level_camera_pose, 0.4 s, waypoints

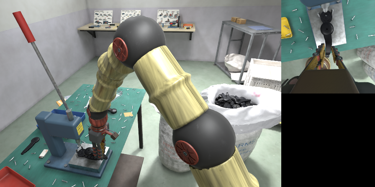R -223 699 585, -12 99 5, 38 0 92, 24. Base. Camera 1532, -2 53 85, 100 4 0
R444675396488599505538500592024 B500500500

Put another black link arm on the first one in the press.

R441675397488599505538500592000 B499501500
